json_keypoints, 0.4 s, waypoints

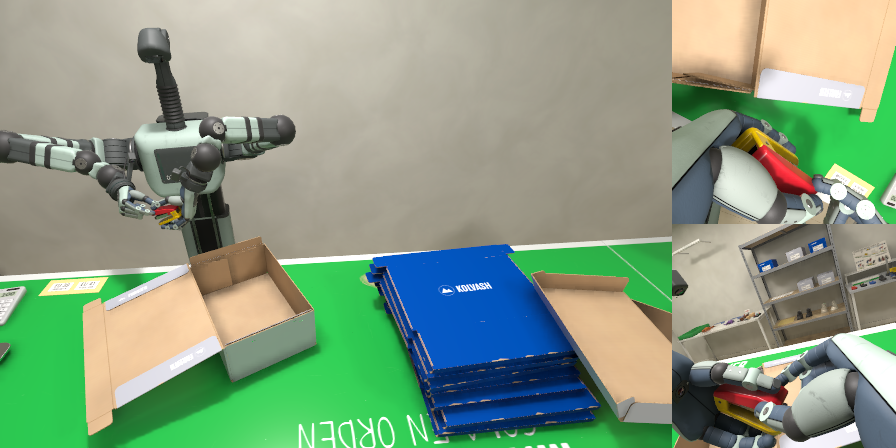R 493 -13 273, 32 89 -32, 95 -31 8, 9, tips 13 25 104, 13 56 105, 5 38 53, -8 36 47. L 503 1 253, -10 -94 -33, -21 -30 93, 40, tips 13 -10 105, 18 -62 105, 4 -63 105, -10 -59 102. Base. Camera 1448 274 766, -83 16 -53, 20 98 -1
{"right": {"points": [454.0, -120.1, 311.5, 478.8, -8.8, 271.5, 506.7, -18.0, 273.8], "thumb": [13.5, 24.7, 104.0], "index": [12.5, 55.9, 105.0], "middle": [5.1, 37.5, 52.6], "ring": [-8.4, 36.4, 46.5]}, "left": {"points": [515.2, 113.3, 292.9, 497.3, -8.5, 281.2, 509.7, 9.6, 225.8], "thumb": [12.5, -10.4, 104.6], "index": [17.9, -62.3, 105.2], "middle": [3.6, -63.0, 105.0], "ring": [-10.2, -59.4, 102.4]}, "base": [0.0, 0.0, 0.000]}

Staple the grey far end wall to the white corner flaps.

{"right": {"points": [453.8, -121.0, 311.6, 483.2, -11.1, 272.1, 502.1, -17.4, 273.7], "thumb": [14.0, 47.5, 95.1], "index": [16.9, 32.5, 95.7], "middle": [5.1, 37.6, 52.6], "ring": [-8.4, 35.7, 47.0]}, "left": {"points": [525.2, 110.0, 294.7, 497.1, -10.8, 286.2, 503.7, 9.2, 225.2], "thumb": [12.6, -7.8, 103.9], "index": [18.6, -66.2, 105.3], "middle": [3.6, -67.1, 105.0], "ring": [-10.3, -62.8, 102.5]}, "base": [-0.1, 0.5, 0.000]}
